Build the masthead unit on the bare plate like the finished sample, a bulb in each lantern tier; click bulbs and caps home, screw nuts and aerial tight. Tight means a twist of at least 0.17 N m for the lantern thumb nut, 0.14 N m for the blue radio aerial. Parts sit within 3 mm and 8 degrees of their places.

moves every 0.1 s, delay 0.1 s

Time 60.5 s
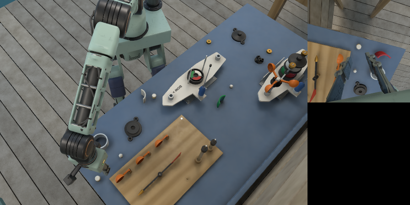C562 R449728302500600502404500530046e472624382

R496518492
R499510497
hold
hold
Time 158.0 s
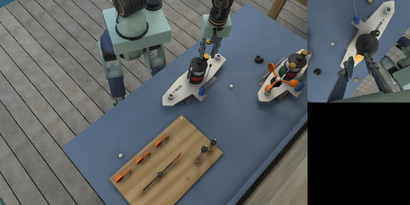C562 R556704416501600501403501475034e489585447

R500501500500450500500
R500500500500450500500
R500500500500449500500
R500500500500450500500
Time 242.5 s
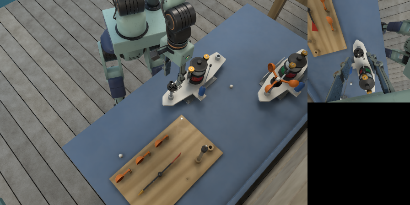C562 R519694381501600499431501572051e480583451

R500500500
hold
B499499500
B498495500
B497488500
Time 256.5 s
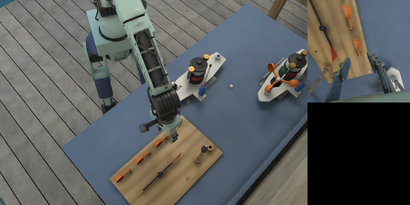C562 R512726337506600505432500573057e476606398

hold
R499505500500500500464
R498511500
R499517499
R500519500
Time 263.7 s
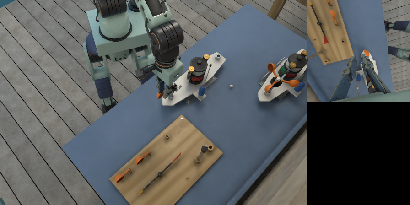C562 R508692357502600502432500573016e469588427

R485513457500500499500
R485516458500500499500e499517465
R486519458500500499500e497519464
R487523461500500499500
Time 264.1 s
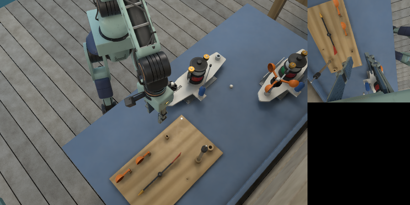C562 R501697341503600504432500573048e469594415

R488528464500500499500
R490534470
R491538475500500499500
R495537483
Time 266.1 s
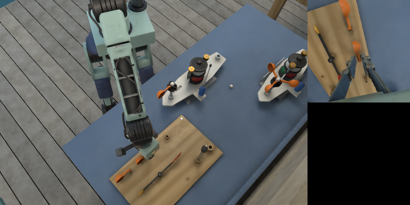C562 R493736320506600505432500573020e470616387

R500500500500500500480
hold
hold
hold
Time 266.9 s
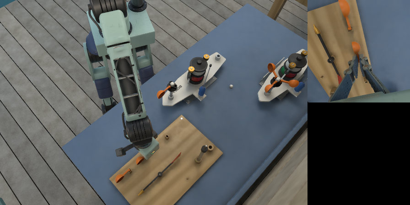C562 R493736320506600505432500573007e470616387

R500496500
R500492500
R500489500
R500485500500498500500
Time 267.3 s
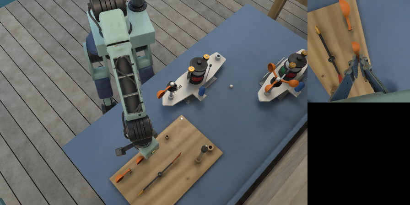C562 R493734320506600505432500573007e470615388

R500475502500488500500
R502465505500477500500
R505458512499469501500
R509456519499465501500
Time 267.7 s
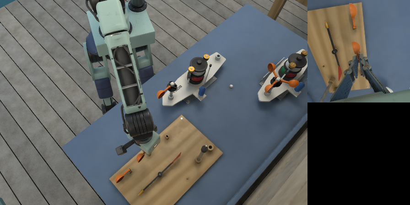C562 R494721321505600505416501555007e468608394

R513459528499463501500
R516465536499463501500
R519473540499463501500
R521479543500463501500
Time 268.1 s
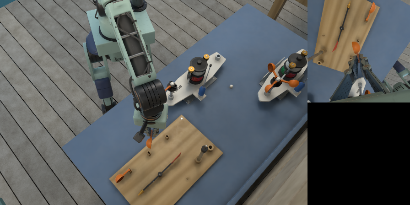C562 R501704334501600503400501502007e467597408

R523484545500462500500
R523488546500463500500
R523490547500463500500
R523492546500463499500
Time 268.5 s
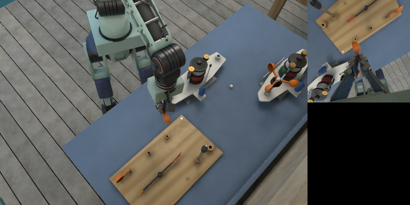C562 R511697354499600501415500447007e466590422

R523494545500464499500
R522496543500466499500
R518502536500470499500
R513507527501476499500
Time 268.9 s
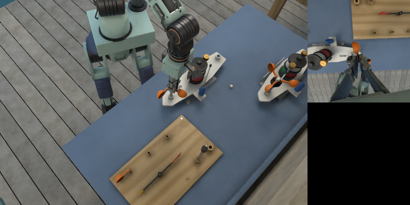C562 R520694372500600499449499414007e466587431

R507508515501487499500
R503506505500496500500
hold
hold
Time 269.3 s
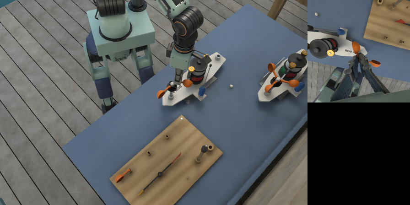C562 R524697379501600500470500404007e466586434

hold
hold
R501506499501500499500e498501493
R502511499e498503490
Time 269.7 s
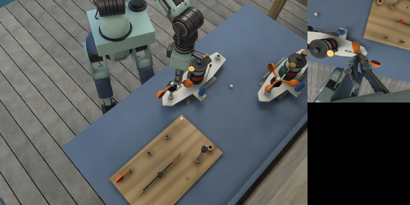C562 R524698379501600500470500405007e466586434

R501510499e500502493
R501507501
R500505501
R500506500
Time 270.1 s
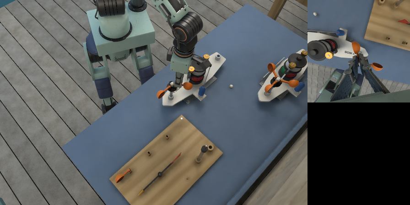C562 R525702379502600500470501405007e466587430

R500506500
R500506500
R500505500
R500504500
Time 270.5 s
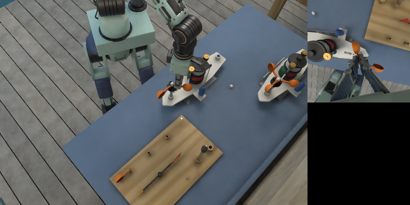C562 R525704379501600501470501405007e467588428

hold
hold
hold
R500501500500499500510
R500500500500499500509
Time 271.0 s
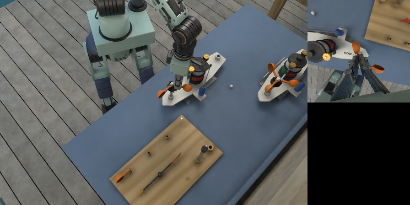C562 R525705379502600500470501404007e467588428

hold
hold
hold
hold
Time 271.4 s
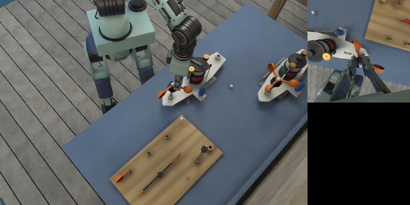C562 R525705379502600500471501404016e467588428

R500495500
R500489500
R500485500
R499483498500502500500
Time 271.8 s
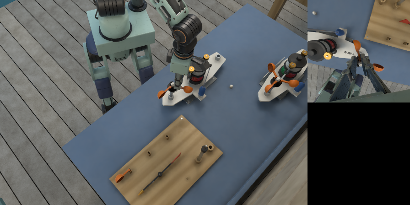C562 R525702379502600500471501404016e466587431

R495479492500510500500
R489476483501518500500
R481482471501523501500
R476490461501526501500
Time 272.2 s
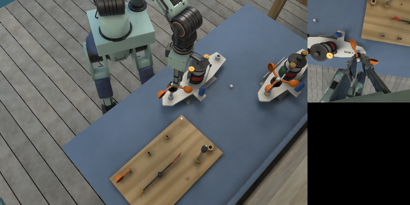C562 R521692374502600501454501411016e465586432

R474498458501528501500
R473502458501528501540
R474505458501527501500
R474507457500528501500
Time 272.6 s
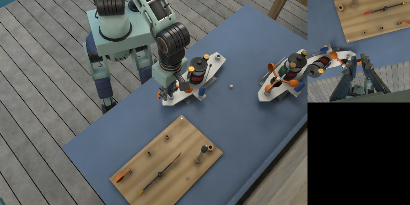C562 R509691356501600503421502438019e464590422

R474508457500528501500
R474508459501527501500
R474510459501527501500
R475513458500528501500
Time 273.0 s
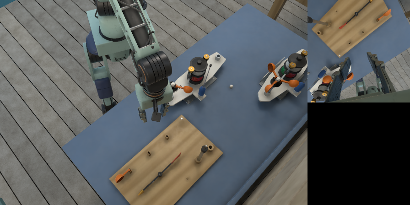C562 R499695339501600504404502471056e463594412

R476515459500528500500
R476517460500527500500
R476521461500527500500
R477525463501528500500
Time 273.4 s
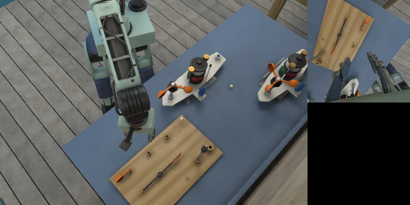C562 R487701321502600506401501513056e463604398

R480531466501528500500
R483536471500527500500
R489536480500524500500e495524481
R493533487499521500500e496518486
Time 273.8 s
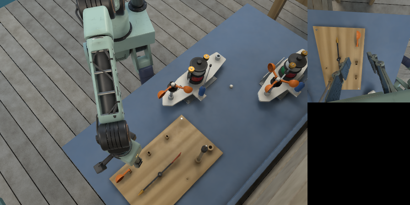C562 R477717306505600507418500557056e461620383

R496526493499515500500e500510493
R500518498499510500500
R500509500
R500503500500501500500
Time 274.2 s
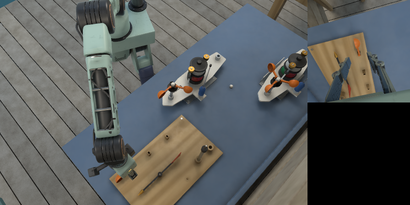C562 R476726303506600506431500573056e461623381

hold
hold
R499504500499500500464
R497509499
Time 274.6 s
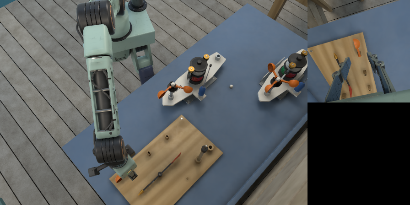C562 R476727303506600506432500573056e461624380

R497515499
R499518500
R500515500
R500509500
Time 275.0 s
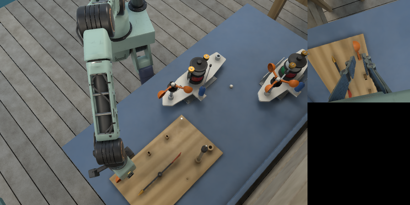C562 R475733303506600505432500573020e461626379

R500504500
hold
R500500500
R500500499500500500480
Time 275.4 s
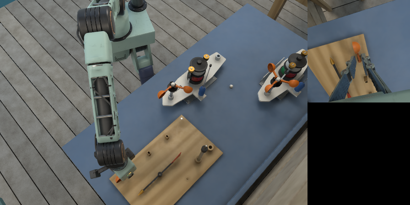C562 R475736303506600505432500573020e461627378

hold
R500500500
hold
hold
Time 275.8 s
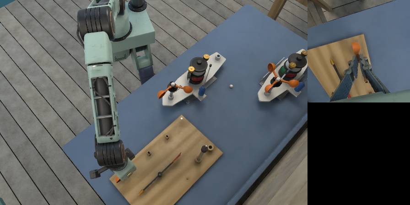C562 R475736303506600505432500573008e461627378

hold
hold
hold
R500496500
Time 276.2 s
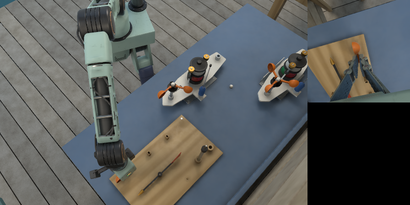C562 R475736303506600505432500573007e461627378

R500492500
R500489500
R500487501500498500500
R501480502500487501500
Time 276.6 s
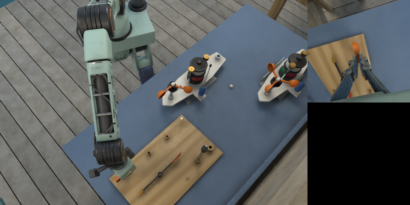C562 R475731303506600505431501573007e461625380

R501473504500474501500
R504468508500465500500
R505466513500461500500
R508467518499460501500
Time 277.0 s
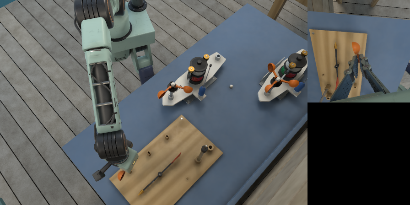C562 R476718306503600506405501532007e460618384

R510470522499459500500
R512474526500458500500
R513477528500459500500
R515480530500459500500
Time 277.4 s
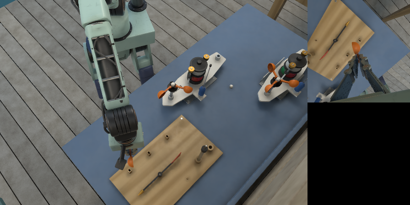C562 R482706317499600504405500470007e459607395

R515482531500459500500e494481523
R515484532501459500500e493482523
R515486533501459500500
R516488533501459500500
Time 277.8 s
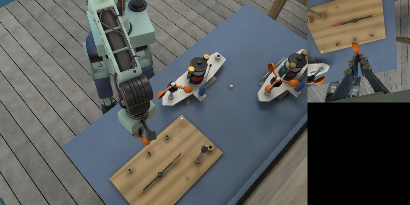C562 R488699329497600502434500425007e457600403

R516489534500459500500
R516491534501459499500
R516492534501459499500
R516492534501459500500
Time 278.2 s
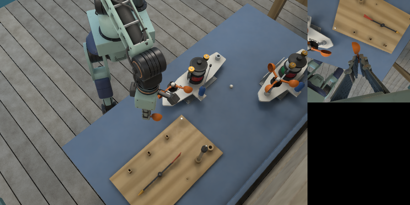C562 R495694344497600500491500400007e456593415

R517492535501458500500
R517494534501459500500
R517495534502459500500
R517495535502459500500
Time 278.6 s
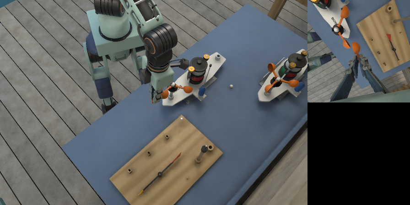C562 R504691361498600498558500419007e457587429

R517496535502459499500
R516498535502459499500
R516501535501458500500
R516505533501460500500
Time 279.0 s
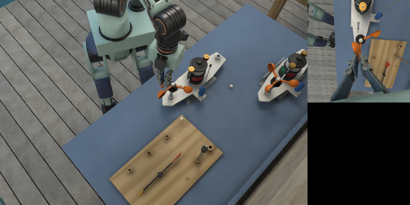C562 R512690376500600498595500469007e460584440

R515509530502463500500
R510514521502468500500e499501499
R506517513501473500500e496502490
R503513506501484500500e497502490
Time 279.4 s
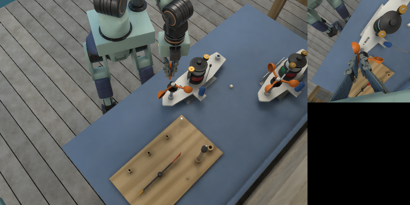C562 R517695386500600499598500518007e460584441

R502507502e499501494
R500503500e499500497
hold
R500500499
